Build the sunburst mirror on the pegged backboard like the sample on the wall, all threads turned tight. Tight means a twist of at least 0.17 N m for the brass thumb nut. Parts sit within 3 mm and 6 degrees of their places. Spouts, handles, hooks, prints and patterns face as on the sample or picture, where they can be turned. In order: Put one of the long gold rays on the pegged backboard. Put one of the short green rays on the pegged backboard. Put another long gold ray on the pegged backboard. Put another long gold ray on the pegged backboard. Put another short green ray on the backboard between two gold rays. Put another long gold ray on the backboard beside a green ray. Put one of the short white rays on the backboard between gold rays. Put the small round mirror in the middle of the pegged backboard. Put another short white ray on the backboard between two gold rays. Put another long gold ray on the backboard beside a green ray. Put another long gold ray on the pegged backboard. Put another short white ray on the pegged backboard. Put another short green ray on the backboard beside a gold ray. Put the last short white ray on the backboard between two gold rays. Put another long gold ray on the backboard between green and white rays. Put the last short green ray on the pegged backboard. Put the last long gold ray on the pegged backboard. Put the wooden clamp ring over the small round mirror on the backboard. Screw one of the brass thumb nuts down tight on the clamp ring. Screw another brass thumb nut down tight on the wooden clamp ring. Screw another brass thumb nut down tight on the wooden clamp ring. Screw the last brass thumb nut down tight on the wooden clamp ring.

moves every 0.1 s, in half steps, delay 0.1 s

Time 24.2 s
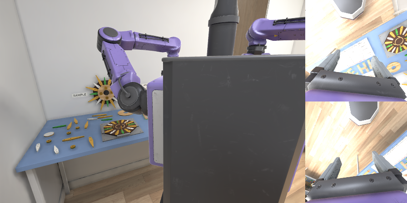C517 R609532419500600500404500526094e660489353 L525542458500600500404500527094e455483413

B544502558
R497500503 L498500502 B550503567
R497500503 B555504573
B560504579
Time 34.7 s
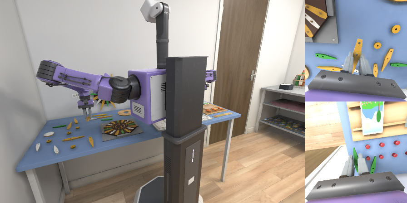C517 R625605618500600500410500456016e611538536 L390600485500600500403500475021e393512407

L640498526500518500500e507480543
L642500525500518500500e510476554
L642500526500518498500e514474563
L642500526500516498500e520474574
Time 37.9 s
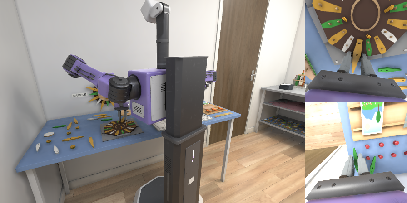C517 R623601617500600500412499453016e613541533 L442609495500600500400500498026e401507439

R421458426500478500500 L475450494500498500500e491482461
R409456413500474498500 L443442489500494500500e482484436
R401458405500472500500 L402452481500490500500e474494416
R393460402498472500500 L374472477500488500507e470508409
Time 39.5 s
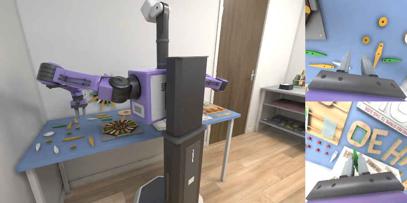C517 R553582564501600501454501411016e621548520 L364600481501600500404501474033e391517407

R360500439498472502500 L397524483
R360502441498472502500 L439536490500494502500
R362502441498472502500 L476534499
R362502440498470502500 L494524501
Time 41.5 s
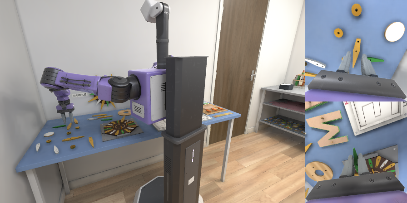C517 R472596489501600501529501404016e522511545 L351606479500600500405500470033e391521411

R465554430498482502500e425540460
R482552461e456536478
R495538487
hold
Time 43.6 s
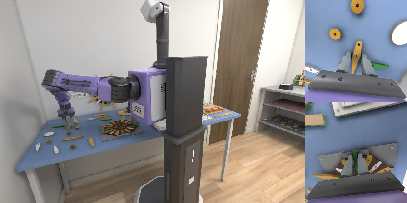C517 R466609479500600500540500408016e512519540 L351613479500600500405500469033e390523413

L500500500
hold
L500492500
L500474500
L500458500
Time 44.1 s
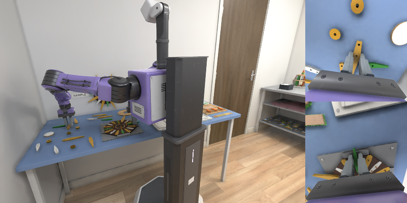C517 R466609479500600500540500408016e512519540 L351611479500600500405500469021e390523413

L500448500e502486484
L500456500
L500472500
hold
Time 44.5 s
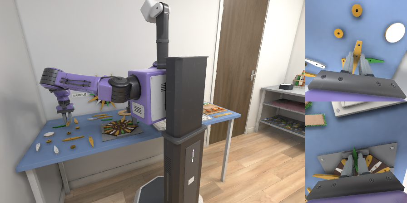C517 R466609479500600500540500408016e512519540 L351605479500600500405500469021e391521411

L500496500
hold
hold
R500502500500500500510 L502484500500498500500
R500498500500500500505 L510470502500494500500
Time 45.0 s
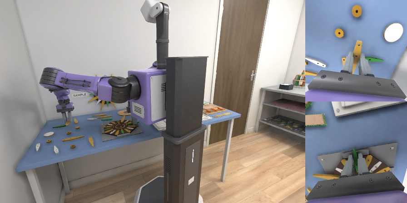C517 R466609479500600500540500408022e512519540 L351604479500600500405500468021e391520411

R500484500 L544466506500488500500
R503464503e511482505 L580474508500482500500
R512436519e533466516 L614486512500478500500
R523418542e559458530 L632494514500476500500
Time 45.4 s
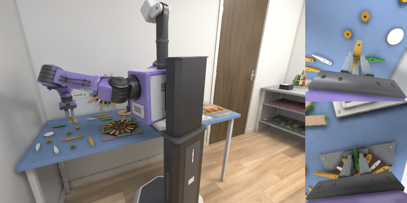C517 R466605480500600500540500408021e513516541 L361600480499600500408499461021e392516407

R536416574e590456545 L640498516500476498500e507478485
R549426598e615464555 L642500516498476498500e507478495
R558436612e631474555 L642500514498476498500
R561442619e639482548 L642500514498476498500
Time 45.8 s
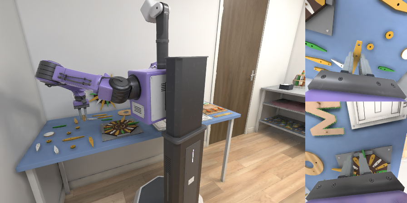C517 R473592493499600500540500408021e530510549 L383599482500600500414500449021e393512406

R563442619e643490539 L640500514500476498500
R563442619e643496529 L640500514500476498500
R563442619e640502518 L640500516500476498500
R560442621e636506507 L638502515500478500500
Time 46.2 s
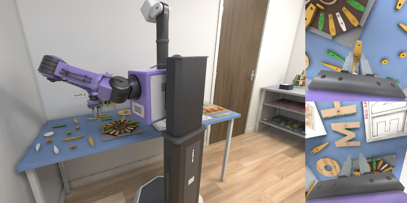C517 R483583512499600500540500408021e554509554 L406599485500600500422500437021e395506411

R560442621e628510499 L624512514500478500500
R560442621e619514490 L602524511500482500500
R559442618e608514486 L564534507500486498500
R556446611e590518484 L534538502
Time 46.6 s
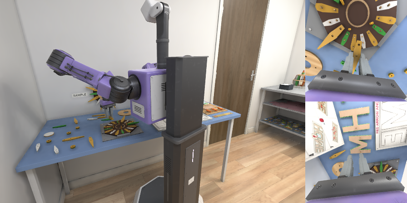C517 R493573531499600500540500408021e574511553 L424602487499600500429499429021e398502421

R546456593 L510530500
R536468568
R522482540
hold
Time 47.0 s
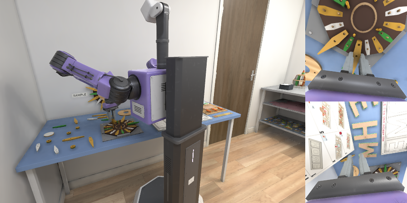C517 R499567544500600500540500408021e583513551 L425606487500600500430500428021e397504423

hold
R500500502
hold
L500500500
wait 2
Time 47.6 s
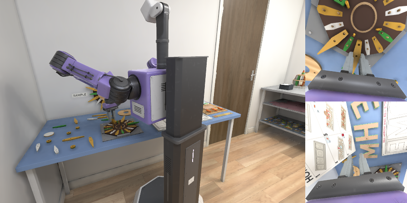C517 R500567545500600500540500408021e583513551 L425606487500600500430500428021e397504423

L500504500
L500508498
L500512498
L500512498
L502512500
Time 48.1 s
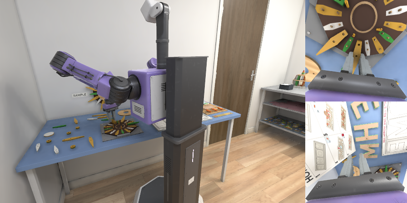C517 R500567545500600500540500408021e583513551 L425608486500600500430500428021e397504424

L502514500
hold
hold
L500502500
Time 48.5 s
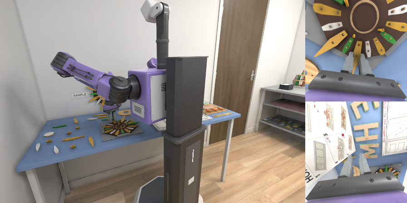C517 R500567545500600500540500408021e583513551 L425609486500600500430500428021e397505425

hold
hold
L500502500500500500510
L500502500500500500506
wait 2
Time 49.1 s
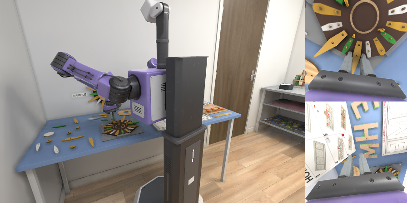C517 R500567545500600500540500408021e583513551 L425610487500600500430500428027e397505425

L500490500
L500474500
L485456503500502500500
L459442507500504500500
L425446514500506500506e492500455
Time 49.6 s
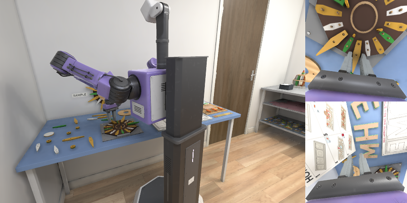C517 R500567545500600500540500408021e583513551 L424605487500600500430500429027e398503422

L393462520500508500500e485518460
L371484524500510500500
L359496525500510500500
L357500525500510500500
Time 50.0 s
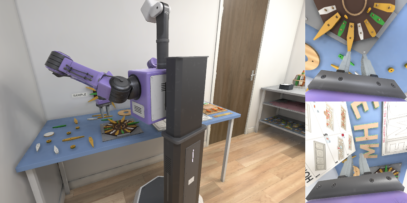C517 R500567545500600500540500408021e583513551 L408599490500600500427500432033e395506416

L357500525500510502500e488534508
L359500525500512502500e490536518
L358500527500512502500e492538527
L358502527502510500500e493538537
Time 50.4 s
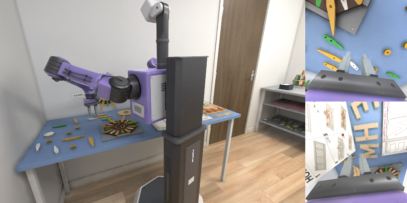C517 R500567545500600500540500408021e583513551 L385599494500600500423500437033e393512418

L358500527502510500500e496542546
L363504526502510502500
L369512525502510502500
L395524521502508502500
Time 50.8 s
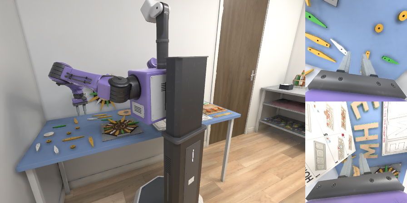C517 R500567545500600500540500408021e583513551 L359600499501600500419501442033e393519427

L433534515
L470534507
L491526504500502502500
hold
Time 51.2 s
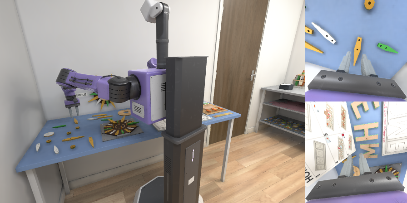C517 R500567545500600500540500408021e583513551 L351605500501600500418501443033e394525433

hold
hold
hold
hold
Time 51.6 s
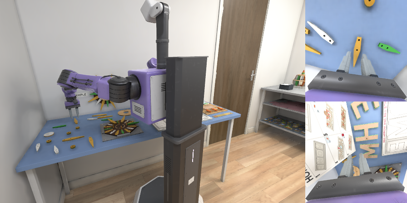C517 R500567545500600500540500408021e583513551 L351606500500600500417500444033e394525434

L500510498
L500520498500498500500
L501532496
L500536498
L500534498
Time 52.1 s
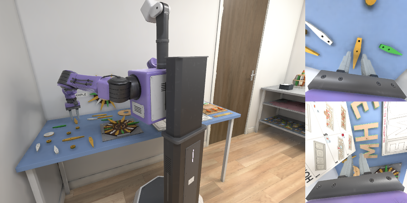C517 R500567545500600500540500408021e583513551 L351610500500600500418500443033e394527434

L500528500
L500516500
hold
hold
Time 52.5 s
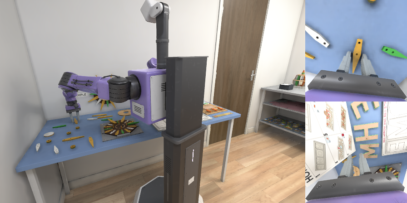C517 R500567545500600500540500408021e583513551 L351613500500600500418500443033e394528435

hold
L500500500500498500467
hold
hold
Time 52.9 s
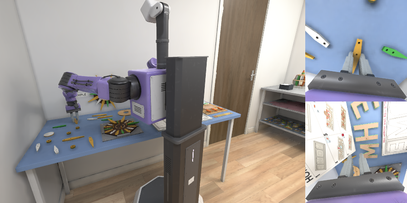C517 R500567545500600500540500408021e583513551 L351613500500600500418500443021e394528435

hold
L500490500
L500474500
L500458500
L500448500e498480483
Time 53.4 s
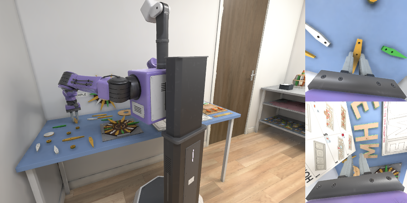C517 R500567545500600500540500408021e583513551 L351610500500600500418500443021e394527434

L500454498e497482485
hold
hold
L500498500
